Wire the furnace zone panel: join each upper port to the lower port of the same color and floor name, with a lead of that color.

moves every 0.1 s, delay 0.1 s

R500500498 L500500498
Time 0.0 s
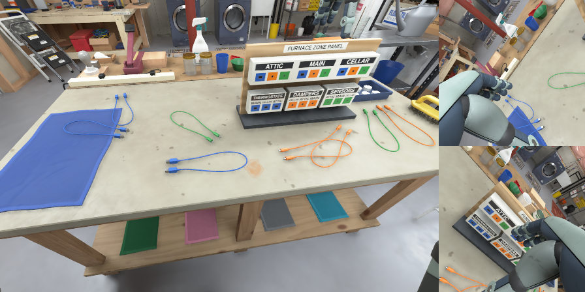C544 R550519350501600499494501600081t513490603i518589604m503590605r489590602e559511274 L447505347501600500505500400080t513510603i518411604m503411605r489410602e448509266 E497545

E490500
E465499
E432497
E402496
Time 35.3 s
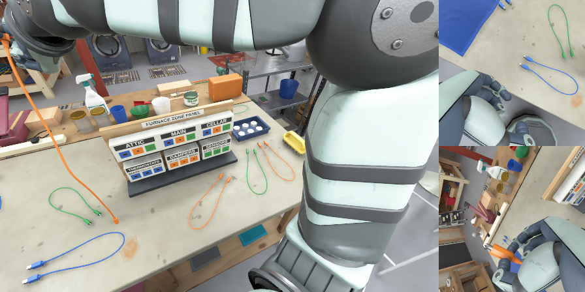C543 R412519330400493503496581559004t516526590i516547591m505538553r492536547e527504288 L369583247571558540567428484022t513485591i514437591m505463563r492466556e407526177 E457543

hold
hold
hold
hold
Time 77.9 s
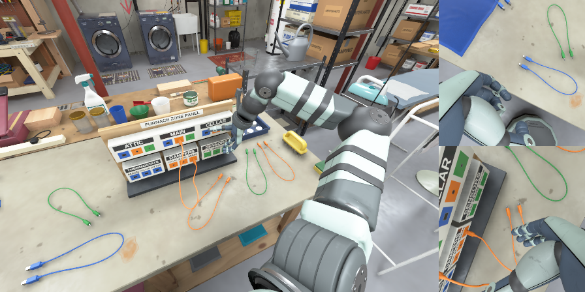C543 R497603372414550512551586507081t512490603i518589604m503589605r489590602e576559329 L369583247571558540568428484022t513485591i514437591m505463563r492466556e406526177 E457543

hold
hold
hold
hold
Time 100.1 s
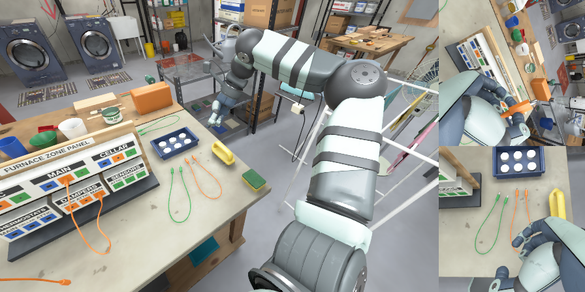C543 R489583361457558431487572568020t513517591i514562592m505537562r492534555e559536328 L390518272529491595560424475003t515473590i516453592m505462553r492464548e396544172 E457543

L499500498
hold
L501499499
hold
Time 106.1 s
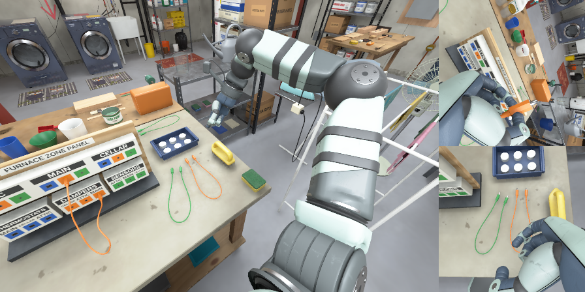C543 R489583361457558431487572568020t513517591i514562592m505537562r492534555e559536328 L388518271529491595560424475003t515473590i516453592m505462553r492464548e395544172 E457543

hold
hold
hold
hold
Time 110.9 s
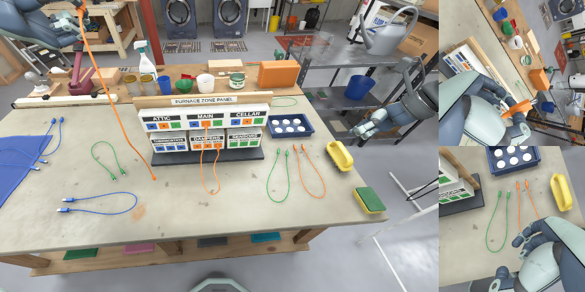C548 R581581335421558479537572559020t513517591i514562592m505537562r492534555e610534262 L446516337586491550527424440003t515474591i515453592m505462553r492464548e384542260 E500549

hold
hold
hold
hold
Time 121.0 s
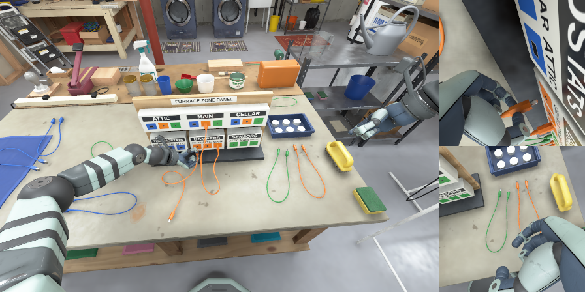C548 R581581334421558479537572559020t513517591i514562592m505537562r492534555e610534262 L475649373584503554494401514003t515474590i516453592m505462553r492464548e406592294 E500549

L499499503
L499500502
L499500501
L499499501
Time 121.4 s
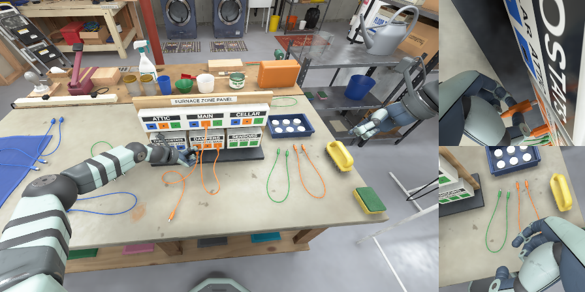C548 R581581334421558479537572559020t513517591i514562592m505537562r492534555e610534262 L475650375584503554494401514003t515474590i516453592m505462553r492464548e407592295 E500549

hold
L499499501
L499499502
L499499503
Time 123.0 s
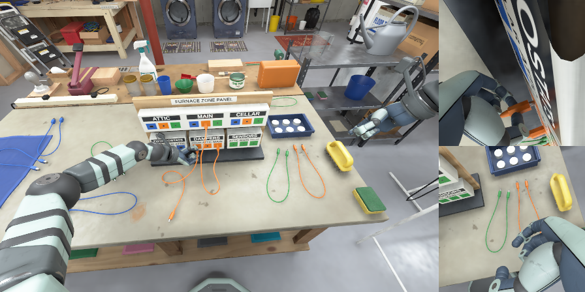C548 R581581334421558479537572559020t513517591i514562592m505537562r492534555e609534262 L475650377584503555494401514003t514473590i517453592m505462553r492464547e408592296 E500549

L499498502498489499500
L498498501499492500500
L498499501500496500500t503489495
L498499501501500500500
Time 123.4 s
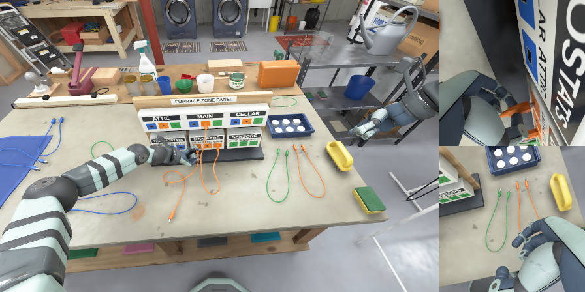C548 R581581335421558479537572559020t513517591i514562592m505537562r492534555e609534262 L475649378575504565491402516002t513473590i516453592m505462553r492464547e406593294 E500549

L498499501501505500500
L497499501500509500500
L498499501500507500500
hold
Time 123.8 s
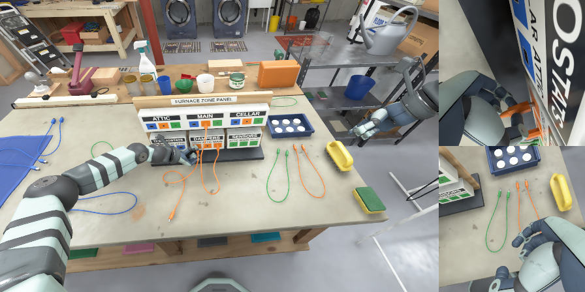C548 R581581335421558479537572559020t513517591i514562592m505537562r492534555e609534262 L475649377580504560493402516002t513473590i516453592m505462553r492464547e407592295 E500549

hold
L499499501t503487494i502513492
L498499504499502500500t504481489i504518487m500500501
L498499506498503500500t504480488i504519486
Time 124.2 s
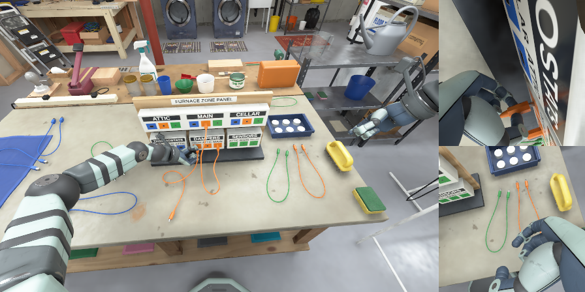C548 R581581335421558479537572559020t513517591i514562592m505537562r492534555e609534262 L475650378581504558493402516002t513473590i516453592m505462553r492464547e408592296 E500549

L498498506
Lm500500499
L498497505499500500500
L498497506
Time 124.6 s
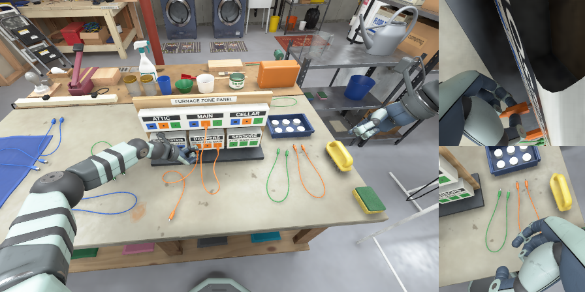C548 R581581335421558479537572559020t513517591i514562592m505537562r492534555e609534263 L475650379583505556494402519001t511472590i516454591m505462553r492464547e410592297 E500549

L498496506
L498496506500500500500
L498496507
hold
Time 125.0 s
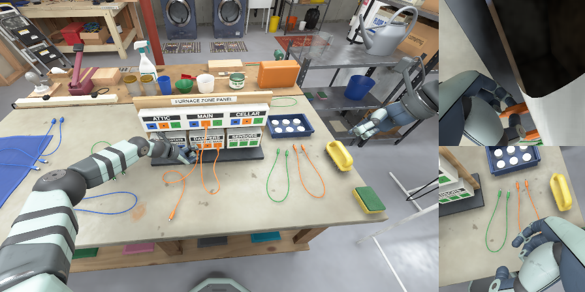C548 R581581335421558479537572559020t513517591i514562592m505537562r492534555e609534263 L475650379583507555494402521001t510471589i516454591m505462552r492464547e411591298 E500549

L497496507
L497495507
hold
L499495507
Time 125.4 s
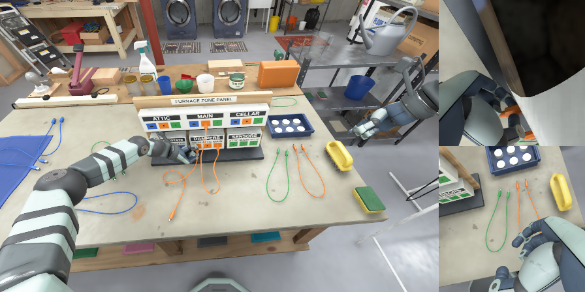C548 R581581335421558479537572559020t513517591i514562592m505537562r492534555e609534263 L475649379583507555494402521001t510471589i516453591m505462552r492464547e411591299 E500549

L499496508501499500500
L499497508
hold
hold
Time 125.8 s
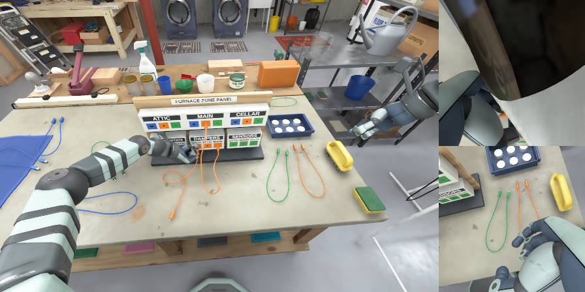C548 R581581335421558479537572559020t513517591i514562592m505537562r492534555e609534263 L475649380583507556494402521001t510471589i516454591m505462552r492464547e412591299 E500549

hold
L500498500500500500500
L500497501501500500500
L500497500
L500497499i504519487
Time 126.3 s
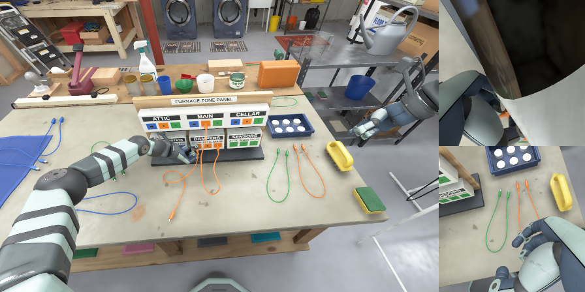C548 R581581335421558479537572559020t513517591i514562592m505537562r492534555e609534262 L475649379583507556494402521001t511471589i516454591m505462552r492464547e412591298 E500549

L500497499t506486493i503513492m500500502r500500502
Lt504497499i500500498m500502506r500502505
Lt503505501i499491500m500501506r500501506
Lt503507501i499490500r500500506
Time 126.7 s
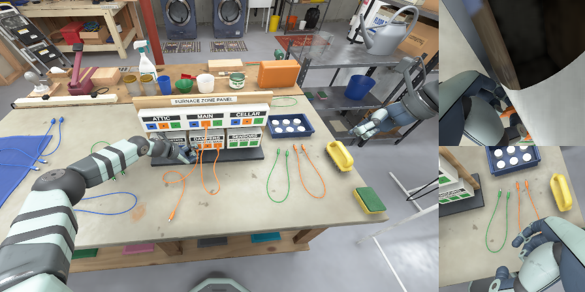C548 R581581334421558479537572559020t513517591i514562592m505537562r492534555e610534262 L475649379582507556494402520002t512472590i515451591m505464556r492466550e411590298 E500549

Lt502507501i499491500m500500502r500500506
Lt501503500i500496500m500500504r500501505
Li500499500
Lt500499500i500501500r500500502
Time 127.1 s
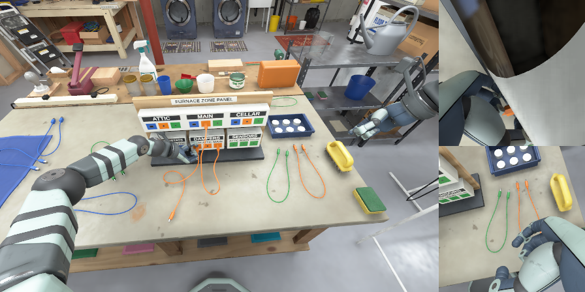C548 R581581334421558479537572559020t513517591i514562592m505537562r492534555e610534262 L475649379583506556494402520013t515478590i514442591m505464561r492466556e411590298 E500549

L499499496
L498499493i500501500m500500501
L495500488
L491500482r500500499
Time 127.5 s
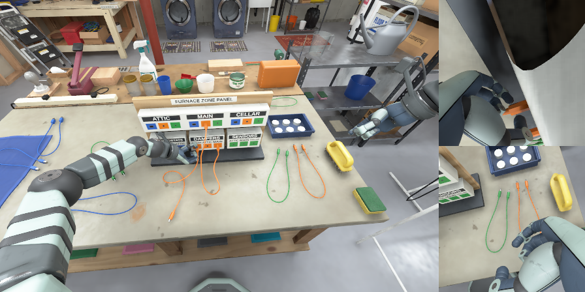C548 R581581334421558479537572559020t513517591i514562592m505537562r492534555e610534262 L474649377583507556494402520012t515478591i514443591m505464562r492466558e410590297 E500549

L488499473r500500498
L488499466
L489499459
L491499455500501499500
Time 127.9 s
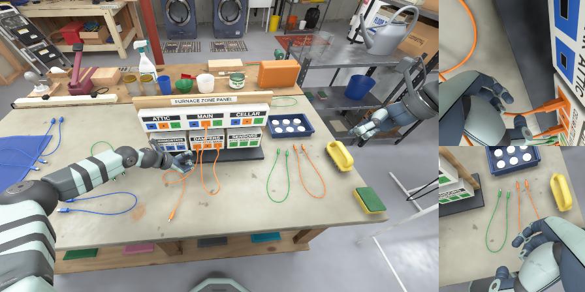C548 R581581334421558479537572559020t513517591i514562592m505537562r492534555e610534262 L470649365582507556494402520011t515477591i514443591m505464562r492466556e400590290 E500549

L494497458502503500500
L495494463504505501500t499503500i499498500
L496491473506508501500t499506500i499495500
L496487482508511502500t499505500
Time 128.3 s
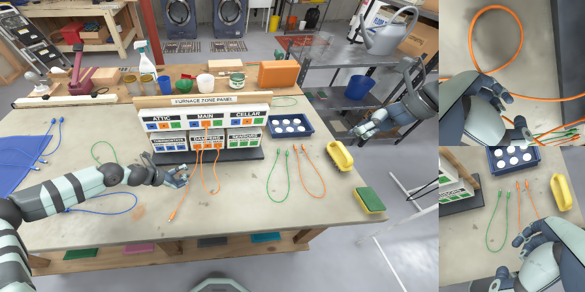C548 R581581334421558479537572559020t513517591i514562592m505537562r492534555e610534262 L468647348585505552496401516013t514479591i514442591m505464562r492466556e389588279 E500549

L496484490509513502500
L496483495510514503500
L497483496511515503500
L497482496512515503500
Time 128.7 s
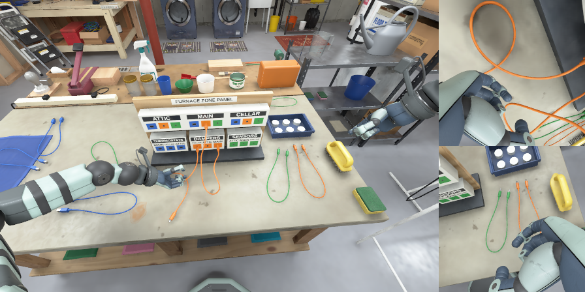C548 R581581335421558479537572559020t513517591i514562592m505537562r492534555e610534262 L467640344594503535502400502019t514483591i514438591m505464562r492466556e385584276 E500549

L496482496512515503500e499495500
L496482496511515503500
L497483496511514502500
L497484497511514502500
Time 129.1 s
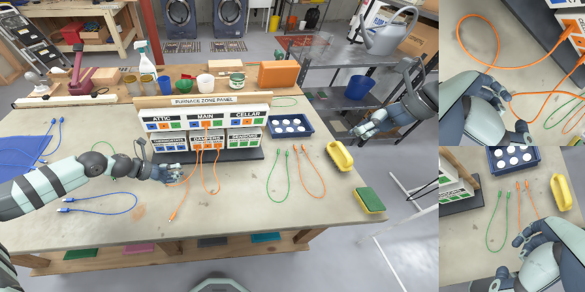C548 R581581334421558479537572559020t513517591i514562592m505537562r492534555e610534262 L466633342599503513505402483019t514483591i514438591m505464562r492466556e384581275 E500549

L497487496511515502500
L497489496511515502500
L497492496511515502500
L498494496511515501500
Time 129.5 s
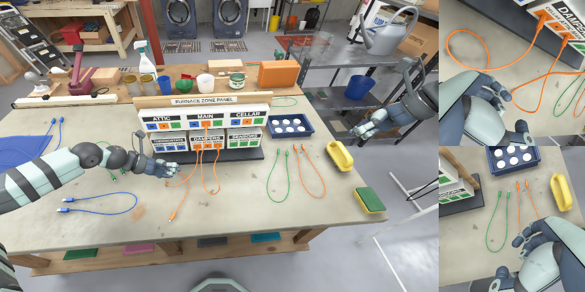C548 R581581334421558479537572559020t513517591i514562592m505537562r492534555e610534262 L464628339599506491503406466019t514483591i514438591m505464562r492466556e385577276 E500549

L498495496511515501500
L497495495511515501500
L497495495511515501500
L498495496511515501500
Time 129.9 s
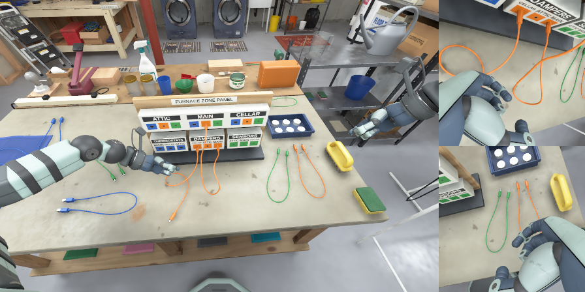C548 R581581334421558479537572559020t513517591i514562592m505537562r492534555e610534262 L463626337595511470495413451019t514483591i514438591m505464562r492466556e386575278 E500549

L498495496511515501500
L498495495511515500500
L498496495511515500500
L498497495511515500500
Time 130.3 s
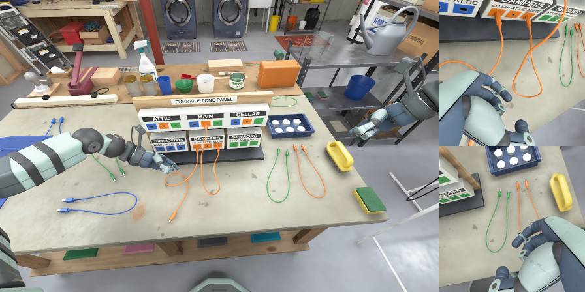C548 R581581334421558479537572559020t513517591i514562592m505537562r492534555e610534262 L462624335586519452483422439019t514483591i514438591m505464562r492466556e388571281 E500549

L498498495510515500500
L498499495510515499500
L498499495510515499500
L498499494510515499500
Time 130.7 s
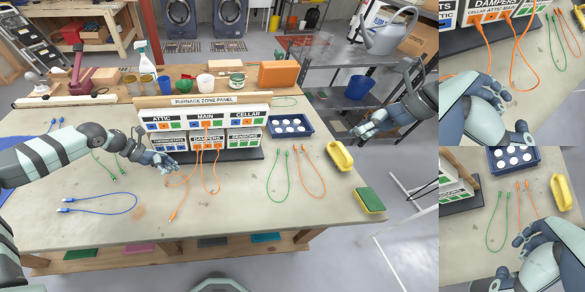C548 R581581334421558479537572559020t513517591i514562592m505537562r492534555e610534262 L461624333573528437468433433019t514483591i514438591m505464562r492466556e391568284 E500549

L498499494510516498500
L499499494510516498500
L499500494510515499500
L498500494510515499500
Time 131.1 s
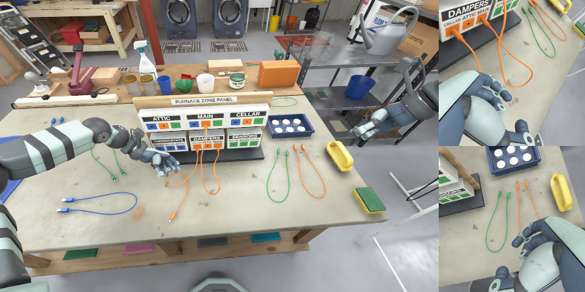C548 R581581334421558479537572559020t513517591i514562592m505537562r492534555e610534262 L460624330557537427451444433019t514483591i514438591m505464562r492466556e395565287 E500549

L498500494510516498500
L498501494510516497500
L498503494509516497500
L498504493509516497500
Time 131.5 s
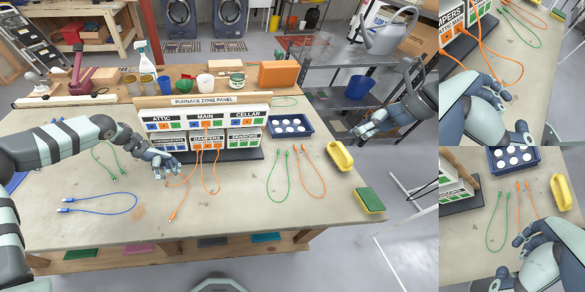C548 R581581334421558479537572559020t513517591i514562592m505537562r492534555e610534262 L459625328540548422434456439019t514483591i514438591m505464562r492466556e399561290 E500549

L498504493509516496500
L498504493508515496500
L498504493508516496500
L498505493509516496500
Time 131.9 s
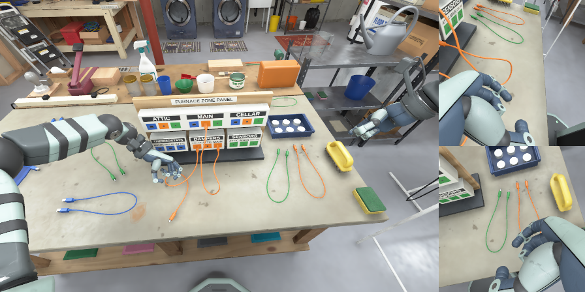C548 R581581334421558479537572559020t513517591i514562592m505537562r492534555e610534262 L458627325524557421419467452019t514483591i514438591m505464562r492466556e403559293 E500549

L498505493509516496500
L498506492508516496500
L498509492508516496500
L497513492508516495500
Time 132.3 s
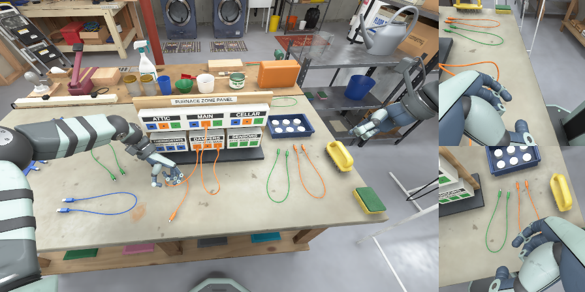C548 R581581334421558479537572559020t513517591i514562592m505537562r492534555e610534262 L457631323508566425407478470019t514483591i514438591m505464562r492466556e407556295 E500549

L497516492507516494500
L497519492506516494500
L497521492506516494500
L497522492507516494500
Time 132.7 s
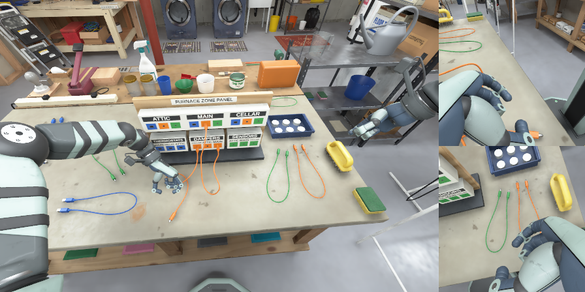C548 R581581334421558479537572559020t513517591i514562592m505537562r492534555e610534262 L455639320496574432401488493019t514483591i514438591m505464562r492466556e412557298 E500549

L497522492507516494500
L497522492506515494500
L497522493505514494500
L497523493505512495500
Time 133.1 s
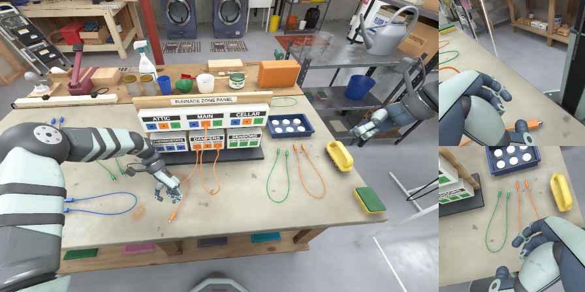C548 R581581334421558479537572559020t513517591i514562592m505537562r492534555e610534262 L454649317488581442401497516019t514483591i514438591m505464562r492466556e417560302 E500549

L498523495504509497500
L498521496502505498500
L499515498501502499500
L499510499
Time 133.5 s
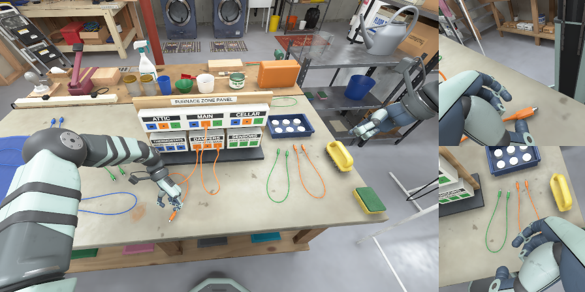C548 R581581334421558479537572559020t513517591i514562592m505537562r492534555e609534262 L453659316485584447404500527019t514483591i514438591m505464562r492466556e422566304 E500549

L499505498
hold
hold
hold
Lt500498500i500502500
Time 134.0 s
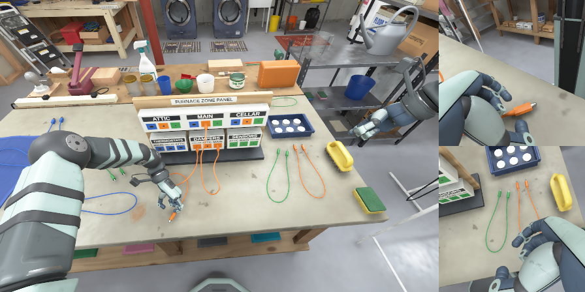C548 R581581334421558479537572559020t513517591i514562592m505537562r492534555e610534262 L453661316485584448404500527019t514483591i514438591m505464562r492466556e422568305 E500549

L500500499500501500500
L501501498500502500500t501495499i501504499m500500498r500500498
L502502497500503500500t500499500i500501500m500499500r500500499
L503503497500503500500t500497499i500503499m500500499
L503503497500503500500t500501501i500499501m500500501r500500501
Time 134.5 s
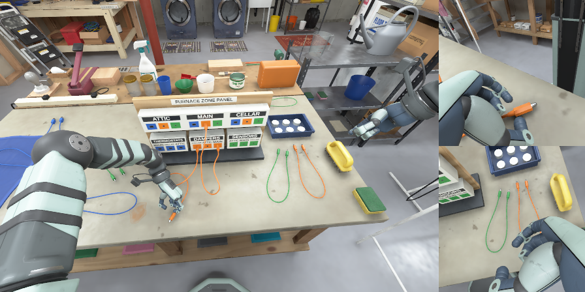C548 R581581334421558479537572559020t513517591i514562592m505537562r492534555e610534262 L454662316483584448405500530014t514479590i514441591m505463561r492466555e424568305 E500549

L503503496501504499500t500501500
L503503496501504499500i500499501
L502503496500503500500
L502503497500503500500
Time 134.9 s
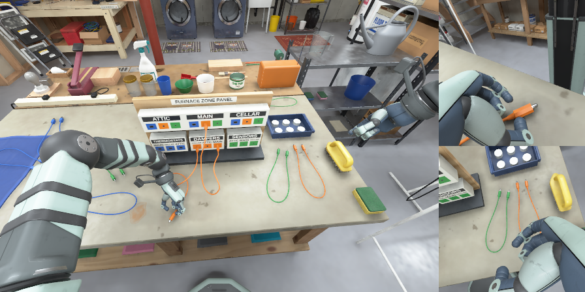C548 R581581334421558479537572559020t513517591i514562592m505537562r492534555e610534262 L456663315481584449406500535015t514480590i514441592m505464562r492466555e426569306 E500549

L502503497500503500500
L502504497500503500500
L501505498
L499505499
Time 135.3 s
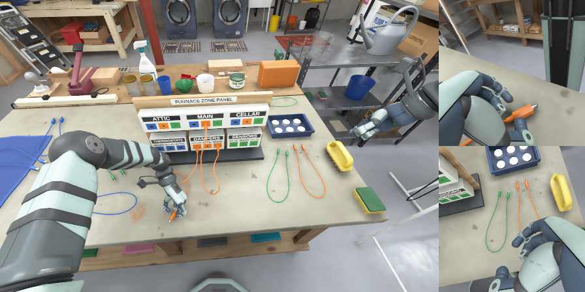C548 R581581334421558479537572559020t513517591i514562592m505537562r492534555e610534262 L457665314479584450408500539015t514480590i514441592m505463562r492466556e429570307 E500549

L499505499
L499504498
L499504498
L499504499
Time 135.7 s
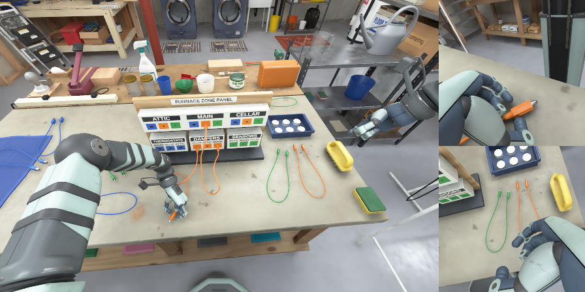C548 R581581334421558479537572559020t513517591i514562592m505537562r492534555e610534262 L457667314479584450408500539015t514480590i514441592m505463562r492466556e430572307 E500549

L500503499
hold
hold
Lt500499500i500501500
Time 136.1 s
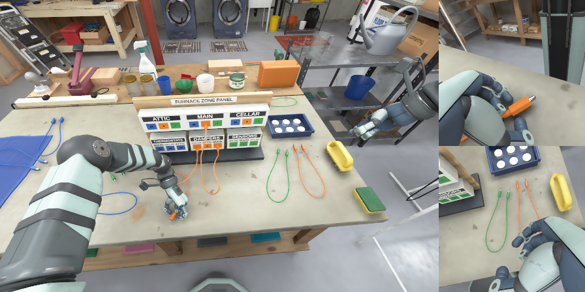C548 R581581334421558479537572559020t513517591i514562592m505537562r492534555e609534262 L457668314479584450408500540015t514480590i515442591m505463562r492466556e430573307 E500549

Lt500495500i500505500
hold
Li500504500
Li500504500
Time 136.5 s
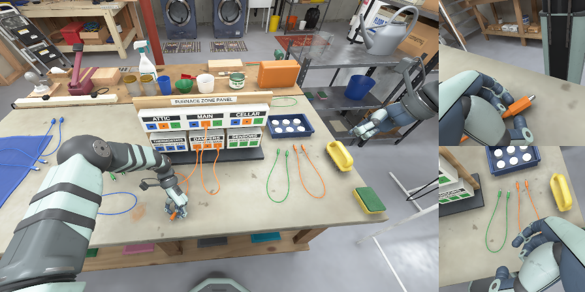C548 R581581334421558479537572559020t513517591i514562592m505537562r492534555e609534262 L457668314479584450408500540010t515477590i515445591m505464562r492466556e430573307 E500549

Lt500498500i501504500
Lt500498500i501504500
Lt500497500i501504500
Lt500497501i500504501
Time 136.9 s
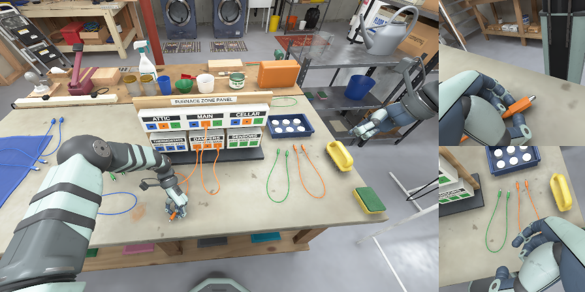C548 R581581334421558479537572559020t513517591i514562592m505537562r492534555e609534262 L457668314479584450408500540005t515475590i515450591m505463562r492466556e430573307 E500549

Lt500501500i499500500
Lt500496498i500504498m500500499r500500499
L498501499t500492496i501508496m500500497r500500497
Lt501490496i502510495
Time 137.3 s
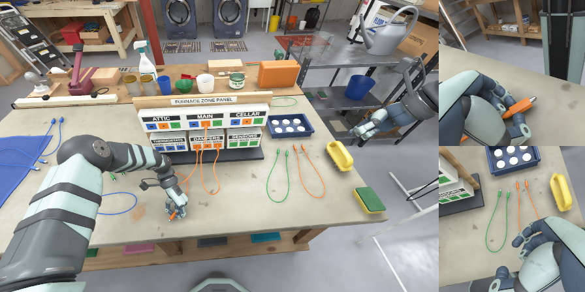C548 R581581334421558479537572559020t513517591i514562592m505537562r492534555e609534262 L457668314479584450408500540004t515474590i515451591m505463562r492466555e430573307 E500549

Lm500500497
Lt501490496m500500497r500500498
Lr500500498
Lm500500497r500500498
